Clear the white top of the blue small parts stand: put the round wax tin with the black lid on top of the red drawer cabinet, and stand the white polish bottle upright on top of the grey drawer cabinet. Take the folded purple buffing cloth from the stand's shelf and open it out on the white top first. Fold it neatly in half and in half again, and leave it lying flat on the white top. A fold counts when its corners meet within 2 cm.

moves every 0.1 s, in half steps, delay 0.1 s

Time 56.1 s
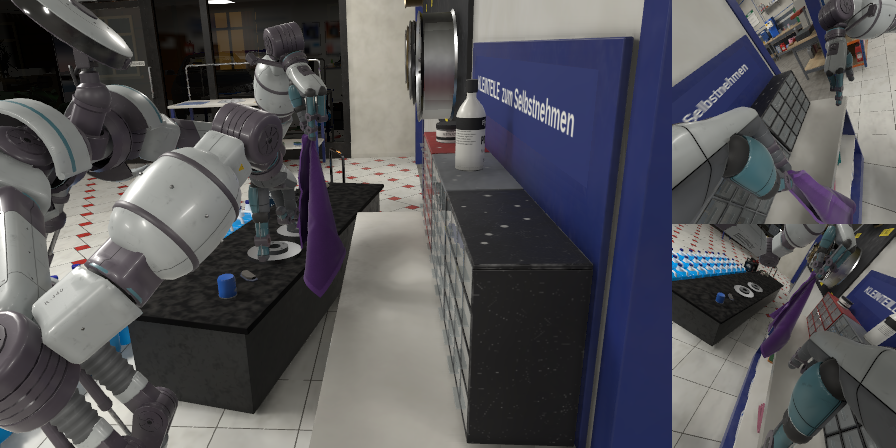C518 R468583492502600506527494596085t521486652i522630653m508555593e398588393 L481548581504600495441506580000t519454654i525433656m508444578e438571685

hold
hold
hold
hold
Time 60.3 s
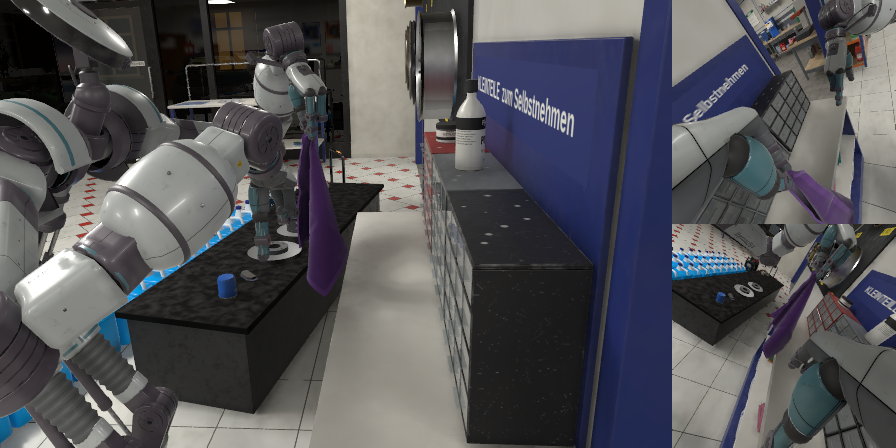C518 R468583492502600506527494596085t521486652i522630653m508555593e394575386 L481548581504600495441506580000t519454654i525433656m508444578e438570685

Re488450482
Re488454484
Re488458486
Re489458489
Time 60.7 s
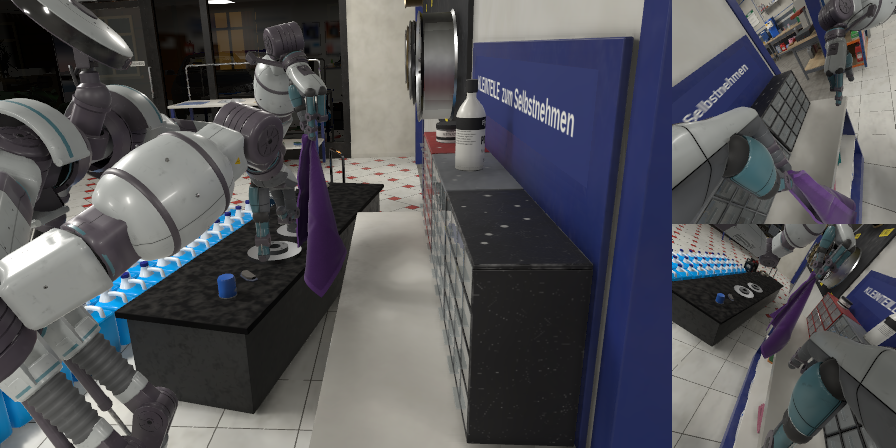C518 R468583492502600506527494596085t521486652i522630653m508555593e392566383 L482548581504600495441506580000t519454654i525433656m508444578e438570685

Re489458489
Re491460491
Re491462491
R500498500e493464493
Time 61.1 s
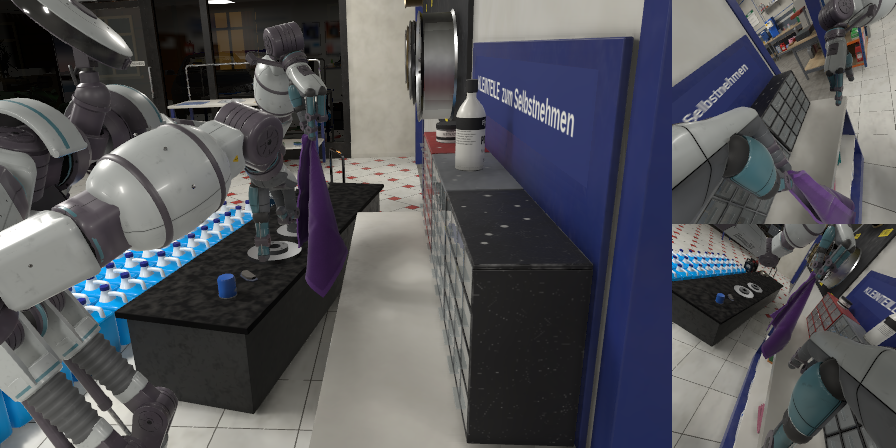C518 R468583492502600506527494596085t521486652i522630653m508555593e390558381 L482548581504600495441506580000t519454654i525433656m508444578e438570685

Re493466493
Re491464493
Re491466493
Re493464495
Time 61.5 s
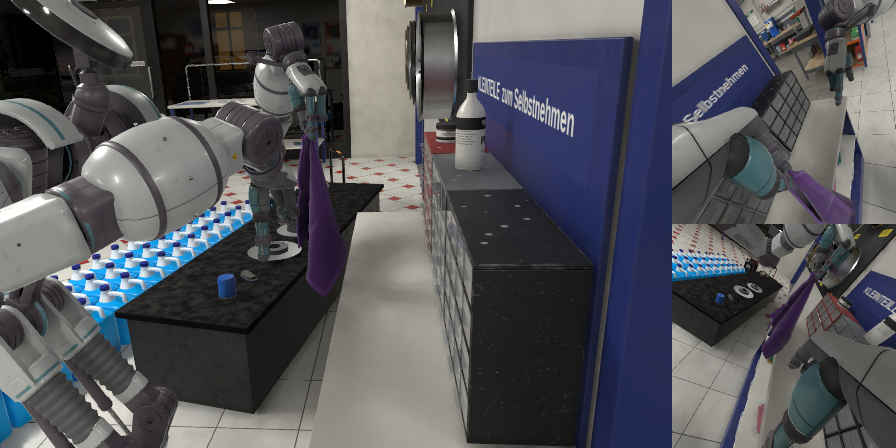C518 R468583492502600506527494596085t521486652i522630653m508555593e389551380 L482548581504600495441506580000t519454654i525433656m508444578e438570685

Re493468495
Re494468497
Re494470497
Re494470497
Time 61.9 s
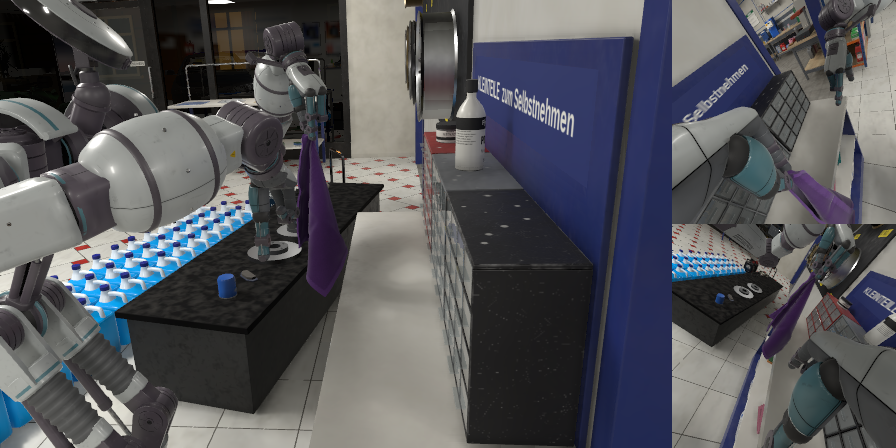C518 R468583492502600506527494596085t521486652i522630653m508555593e388544380 L482548581504600495441506580000t519454654i525433656m508444578e438570685

Re494474497
Re496468500
Re496468500
Re496472500
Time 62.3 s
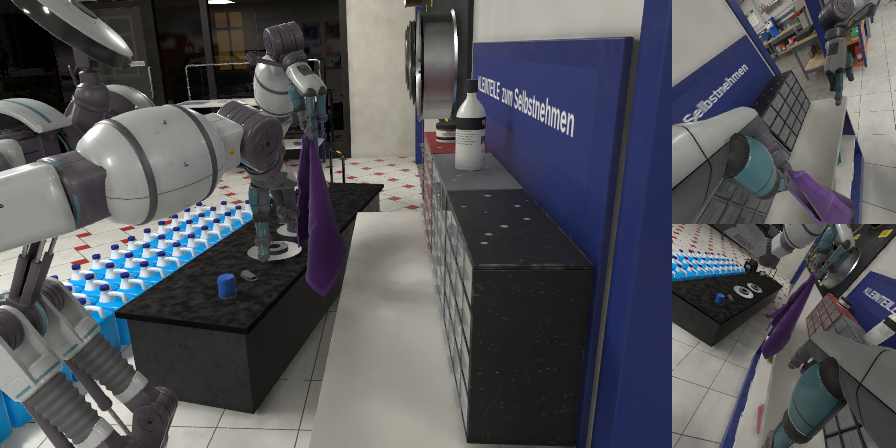C518 R468583492502600506527494596085t521486652i521630653m508555593e387538379 L482548581504600495441506580000t519454654i525433656m508444578e438570685

Re496472500
Rt500505501i500499500e496470500
R500502504504502500500t500508501i500496501
R499506512512508503500t500511501i500493502e492498497
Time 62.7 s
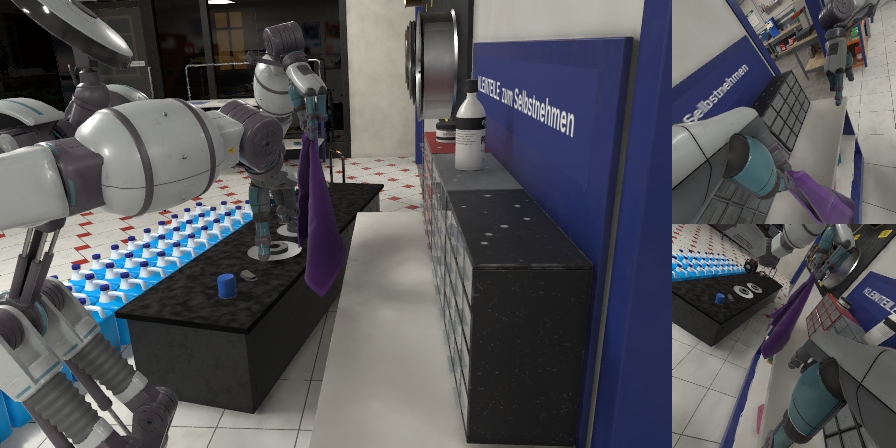C518 R468583492502600506527493596082t521489653i522628653m508555593e386533380 L482548581504600495441506580000t519454654i525433656m508444578e438570685

R498512518519514508500t500511500i500491501
R499516524523518509500t500511500i500490501
R497520528527520511500t500511500i500490500
R496522530529522511500t500511500i500490500
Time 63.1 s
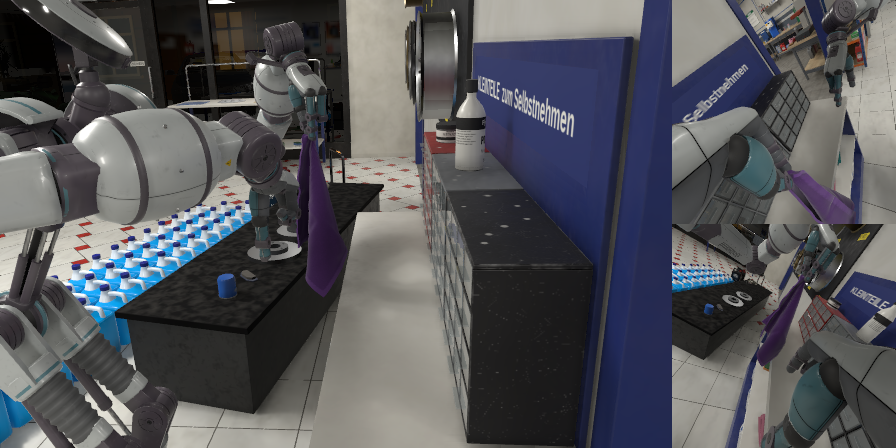C518 R468585496498598519537483591062t522503653i522617655m508555593e384536379 L482548581504600495441506580000t519454654i525433656m508444578e438570685

R496522530531524512500t500511500i500489500
R496522530531524510500t500511500i500489500
R496522530531522510500t500511500i500489500
R496522530529522510500t500509500i500489500
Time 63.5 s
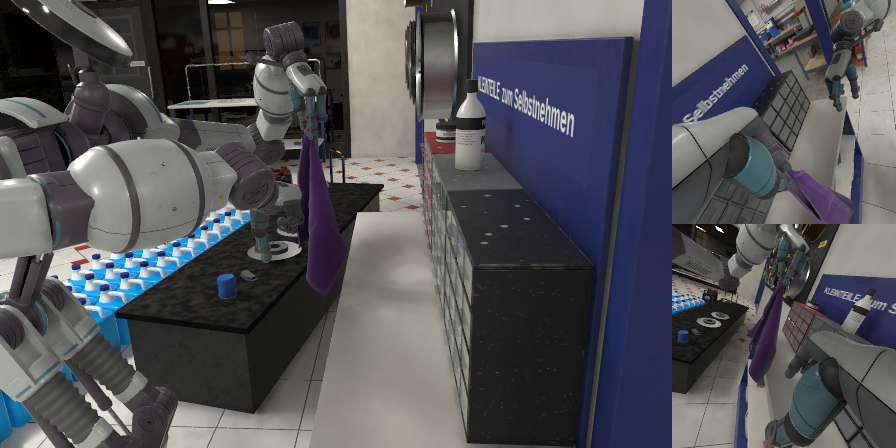C518 R467589504495592539553469579043t522516653i522604655m508555593e380541377 L482548581504600495441506580000t519454654i525433656m508444578e438570685

R496522530529522511500t500509500i500489500
R496522532529524511500t500508500i501489500
R494524532531524512500t500508500i501489500e494516499
R494524532531522510500t500499500i500498500
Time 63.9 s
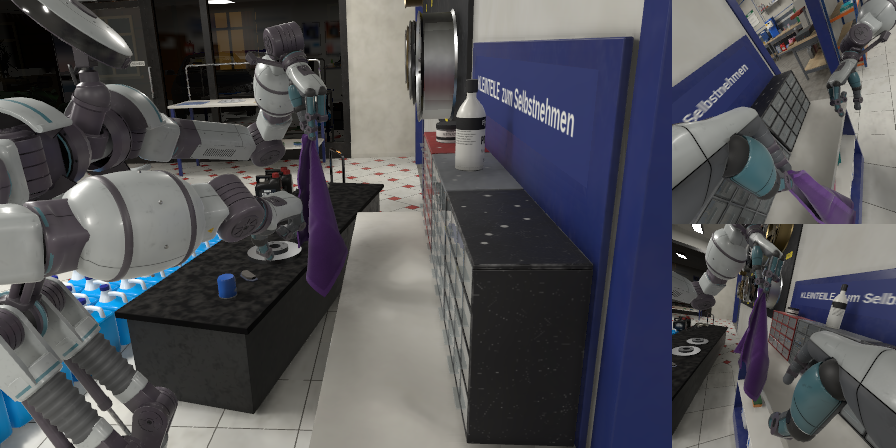C518 R466594512495580560569459560023t521528653i523589655m508554593e379545377 L482548581504600495441506580000t519454654i525433656m508444578e438570685

R494522532529522510500t501507498i501491498m500500498
R494522534529522510500t500499500i500498500m501500500
R494524534529524511500t500503500i500496500
R494526534531524512500t499501501m500500501
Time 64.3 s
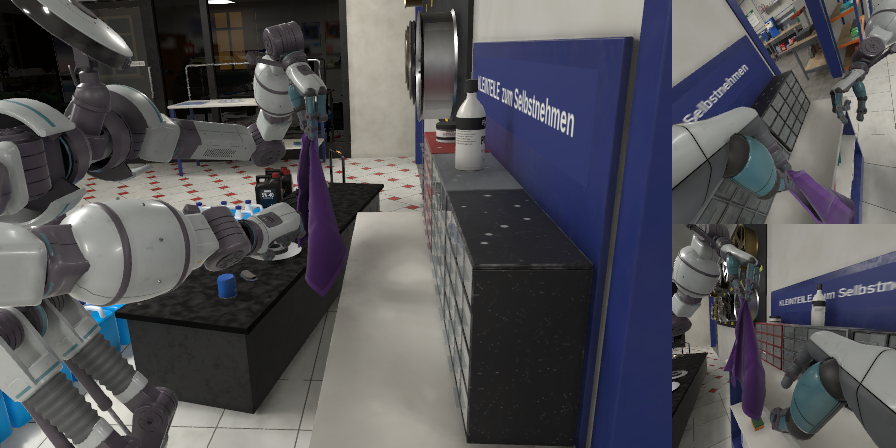C518 R465597518500568573579455542018t522530653i523584654m509554592e379550377 L482548581504600495441506580000t519454654i525433656m508444578e438570685

R494524536531522512500t500502500
R492526537529522511500t501513497i502487497m500500497
R493524539529522510500t500501500i500500501m499500500
R493524541529524510500t500505499i500496499m500500499
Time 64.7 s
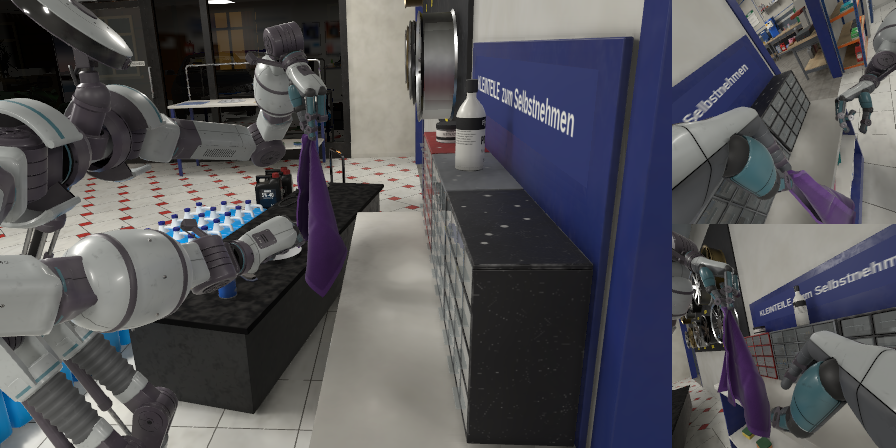C518 R464601527509550586588456517007t522538652i524576653m509554591e383559379 L481548581504600495441506580000t519454654i525433656m508444578e438570685

R491526543529524511500t499495502i499507502m500500502
R490522547529524511500e539568527
R492524549529522511500e542576533
R492524549531522510500t500499500i500502500e546582540
